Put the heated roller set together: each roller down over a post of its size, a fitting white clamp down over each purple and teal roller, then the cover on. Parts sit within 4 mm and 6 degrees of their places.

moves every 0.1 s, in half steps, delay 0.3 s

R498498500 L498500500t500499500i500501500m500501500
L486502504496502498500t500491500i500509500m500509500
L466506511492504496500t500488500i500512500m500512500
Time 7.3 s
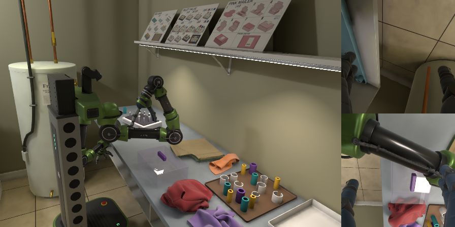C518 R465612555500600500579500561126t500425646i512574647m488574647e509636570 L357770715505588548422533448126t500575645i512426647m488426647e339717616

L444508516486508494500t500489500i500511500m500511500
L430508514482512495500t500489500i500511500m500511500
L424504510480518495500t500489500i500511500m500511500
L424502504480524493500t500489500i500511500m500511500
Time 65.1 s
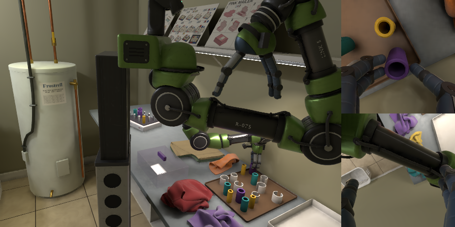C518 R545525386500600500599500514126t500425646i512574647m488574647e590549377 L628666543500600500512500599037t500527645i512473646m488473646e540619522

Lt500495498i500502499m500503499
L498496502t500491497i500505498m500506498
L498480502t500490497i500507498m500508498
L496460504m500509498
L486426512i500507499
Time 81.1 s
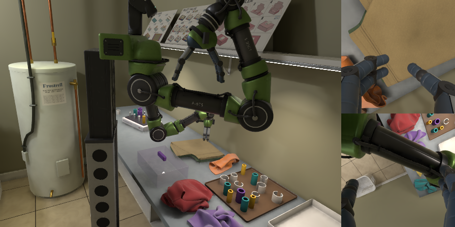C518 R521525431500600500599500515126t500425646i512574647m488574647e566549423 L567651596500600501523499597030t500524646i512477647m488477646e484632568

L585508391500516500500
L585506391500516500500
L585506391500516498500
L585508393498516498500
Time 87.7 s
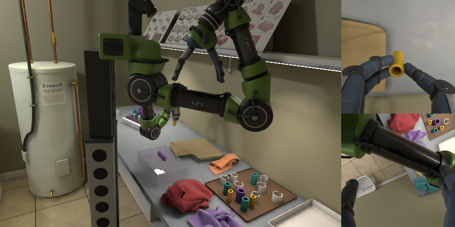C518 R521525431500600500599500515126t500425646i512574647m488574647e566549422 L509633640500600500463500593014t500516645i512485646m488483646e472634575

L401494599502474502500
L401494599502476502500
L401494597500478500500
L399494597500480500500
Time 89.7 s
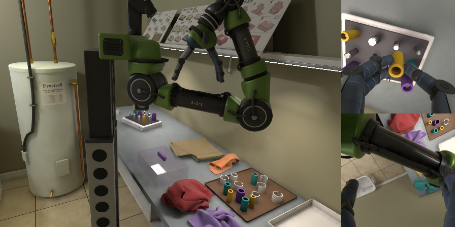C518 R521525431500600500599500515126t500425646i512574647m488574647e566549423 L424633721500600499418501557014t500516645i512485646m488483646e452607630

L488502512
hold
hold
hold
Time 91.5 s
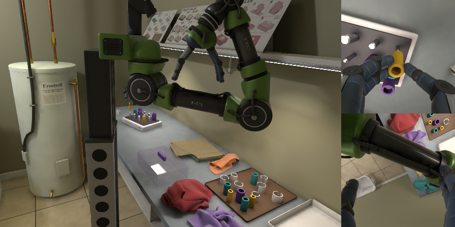C518 R521525431500600500599500515126t500425646i512574647m488574647e566549423 L414637728500600500418500557014t500516645i512485646m488483646e447600636

L498550500
L498552500502500500500
L498548498
L498536496
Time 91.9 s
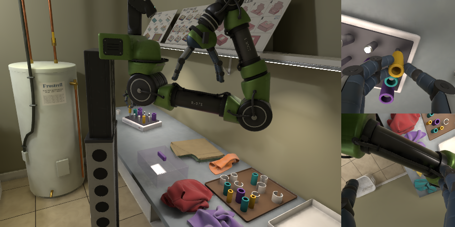C518 R521525431500600500599500515126t500425646i512574647m488574647e566549423 L414645728500600500417500557014t500516645i512485646m488483646e447601635

L498524496
hold
L498504498
hold
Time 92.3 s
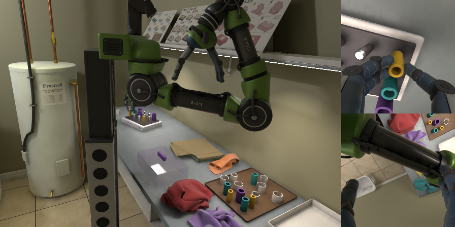C518 R521525431500600500599500515126t500425646i512574647m488574647e566549423 L414653728500600500418500557014t500516645i512485646m488483646e447602634

hold
L498496498t500495499i500504499m500507498
L498494498t500498500i500501500m500502500
L498478498t500501500i500499500m500499500
L502460496t500502500i500498500m500498500
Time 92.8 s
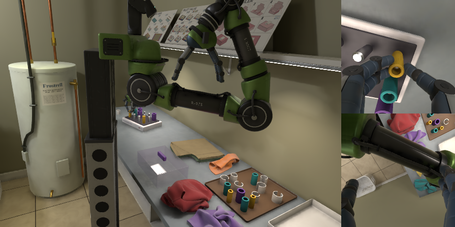C518 R521525431500600500599500515126t500425646i512574647m488574647e566549423 L414654728500600500418500557014t500516645i512485646m488483646e447602634

L517440479500502500500t500503500i500497500m500497500
L537434457500506500500t500499500i500501500m500501500
L562450432500514500500t500503500i500495500m500496500
L581470412498522498500t500505499i500491500m500493500
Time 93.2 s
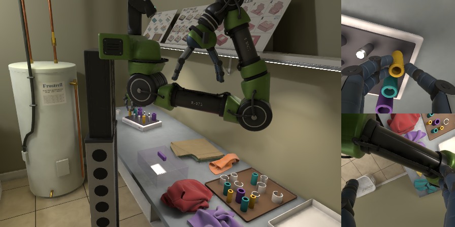C518 R521524431500600500599500515126t500425646i512574647m488574647e566549423 L414650728500600501418500557019t500518645i512484646m488481647e447602634

L593492401498524498500i500491500
L595500397498524498500i500494500m500495500
L595506397498524500500
L593506397498524500500
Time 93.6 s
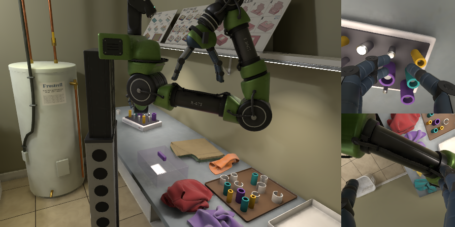C518 R521525431500600500599500515126t500425646i512574647m488574647e566549423 L425642717500600501423499564030t500524645i512478646m488477647e451611626

L593508397498524500500i500499500
L593508397498524498500
L595508397498524498500
L595506399498522498500
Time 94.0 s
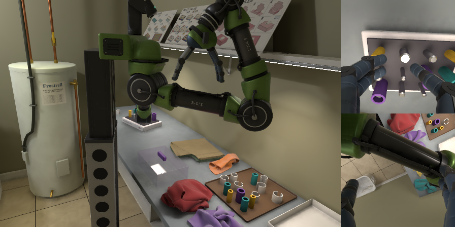C518 R521525431500600500599500515126t500425646i512574647m488574647e566549423 L442643700499600501432499574037t500528645i512474646m488473647e458623611

L595506399498522498500
L595506399498522498500
L595508399498524498500
L595508399498524500500
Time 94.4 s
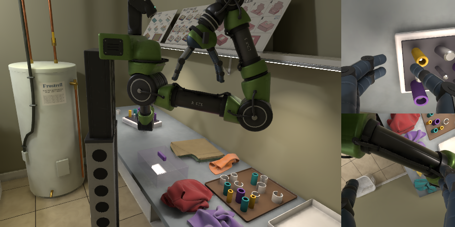C518 R521525431500600500599500515126t500425646i512574647m488574647e566549423 L458644683499600501443499582038t500528645i512473646m488473647e463630595

L593508399500524500500
L593508399500522498500
L593508399498522498500
L593508399498522498500
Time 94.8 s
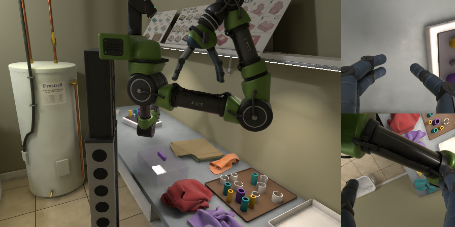C518 R521525431500600500599500515126t500425646i512574647m488574647e566549423 L475645666499600501455499589038t500528645i512473646m488473647e465633580

L595508399498524498500
L595508399498524498500
L595506399498524498500
L593506401498522498500
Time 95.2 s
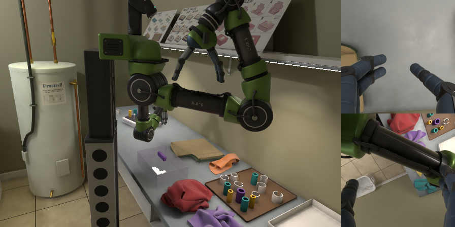C518 R521525431500600500599500515126t500425646i512574647m488574647e566549423 L491646649499600501467499595038t500528645i512473646m488473647e463635567

L593508401498522498500
L595508401498522500500
L595508401498524500500
L595508401498524498500
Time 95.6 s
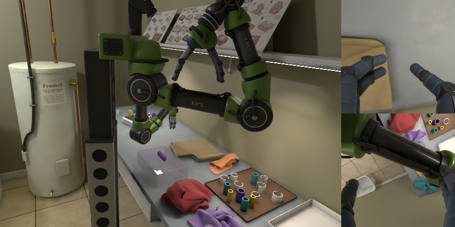C518 R521525431500600500599500515126t500425646i512574647m488574647e566549423 L508647631500600501481499598038t500528645i512473646m488473647e459635561

L595508399498524498500
L595508399498522498500
L595506399498522498500
L595506401498522498500
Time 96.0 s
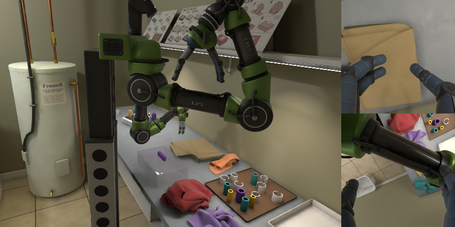C518 R521525431500600500599500515126t500425646i512574647m488574647e566549423 L525649614499600501494499600038t500528645i512473646m488473647e458635562

L595506401498524500500
L595506401498524500500
L597506401498524500500
L597506401498522498500
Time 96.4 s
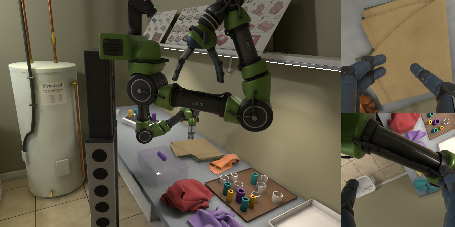C518 R521525431500600500599500515126t500425646i512574647m488574647e566549423 L541650597500600501508499600038t500528645i512473646m488473647e464635565

L597508399498522498500
L595506399498522498500
L595506399498524498500
L595506401498524498500
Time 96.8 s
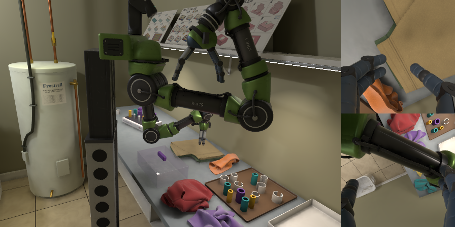C518 R521525431500600500599500515126t500425646i512574647m488574647e566549423 L558651580499600501521499598038t500528645i512473646m488473647e475634565

L593506401498524498500
L593506401498522498500
L593504401498522498500
L593504403498522498500
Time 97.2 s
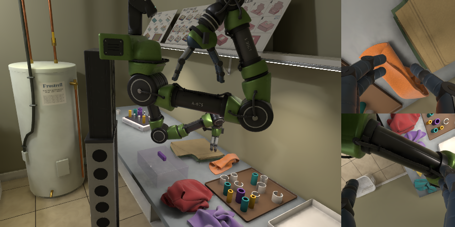C518 R521525430500600500599500515126t500425646i512574647m488574647e566549422 L575653563499600501535500594038t500528645i512473646m488473647e489631560

L593506403498524498500
L593506403500524498500
L593508401500524498500
L593506403498522498500
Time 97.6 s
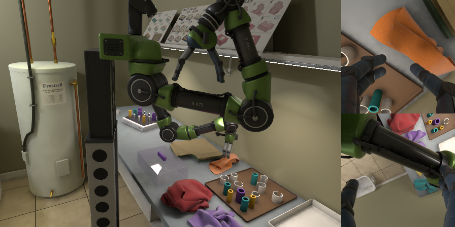C518 R521525430500600500599500515126t500425646i512574647m488574647e566549422 L591654546500600500547500588038t500528645i512473646m488473647e502625554

L591508405498520498500
L585506411498516498500
L570506428498512498500
L551504448498510498500
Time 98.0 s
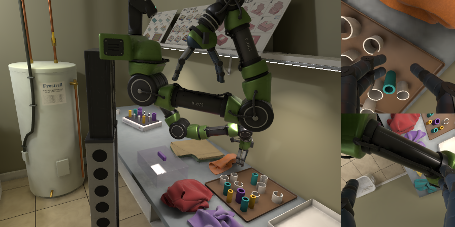C518 R521525430500600500599500515126t500425646i512574647m488574647e566549422 L608655529499600500559500581038t500528645i512473646m488473647e516615545

L527502473
hold
hold
L496498502
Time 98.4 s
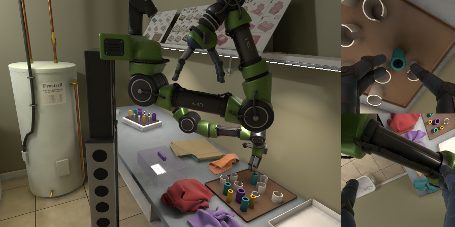C518 R521525430500600500599500515126t500425646i512574647m488574647e566549423 L620657517499600500565500576038t500528645i512473646m488473647e528602537

hold
hold
hold
hold
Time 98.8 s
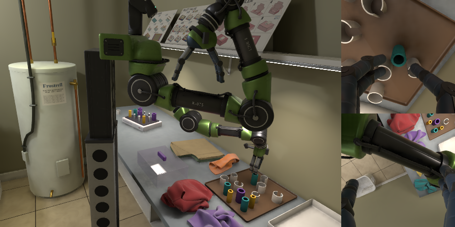C518 R521525431500600500599500515126t500425646i512574647m488574647e566549423 L621657516500600500565500576038t500528645i512473646m488473647e529600536

L498498504
hold
hold
hold
L498514504
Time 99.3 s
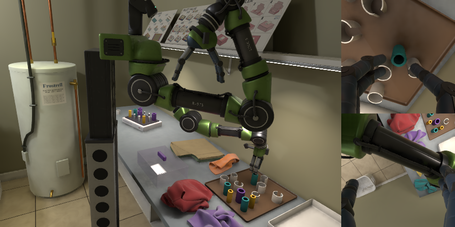C518 R521525430500600500599500515126t500425646i512574647m488574647e566549423 L621657516500600500565500576038t500528645i512473646m488473647e529601536

L498530506502500500500
L498542506
L498542504
L498530502
L496518502t500496500i500504500m500504500
